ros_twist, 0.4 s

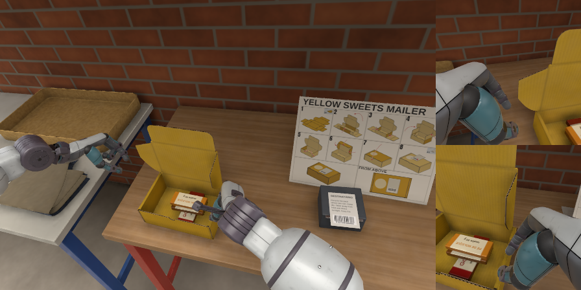R 686 50 98, 0 48 -88, 100 0 0, 12, tips 23 35 153, 23 81 154, 9 55 93. L 737 399 170, 12 -50 -86, -99 -9 -9, 15, tips 21 -33 153, 23 -83 155, 9 -54 93. Base. Camera 264 -197 835, 65 31 -69, 32 -94 -12

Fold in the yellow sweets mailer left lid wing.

right_twist: {linear: {x: 0.000, y: 0.000, z: 0.000}, angular: {x: 0.00, y: 0.00, z: 0.00}}
right_gripper: {position: 0.013}
right_thumb: {thumb_x: -0.003, thumb_y: 0.001, thumb_z: 0.001}
right_index: {index_x: 0.000, index_y: 0.000, index_z: 0.000}
right_middle: {middle_x: 0.000, middle_y: 0.000, middle_z: 0.000}
left_twist: {linear: {x: 0.116, y: 0.047, z: 0.010}, angular: {x: -0.62, y: -0.11, z: 0.05}}
left_gripper: {position: 0.016}
left_thumb: {thumb_x: 0.000, thumb_y: 0.000, thumb_z: 0.000}
left_index: {index_x: 0.000, index_y: 0.000, index_z: 0.000}
left_middle: {middle_x: 0.000, middle_y: 0.000, middle_z: 0.000}
cmd_vel: {linear: {x: 0.000, y: 0.000}, angular: {z: 0.000}}
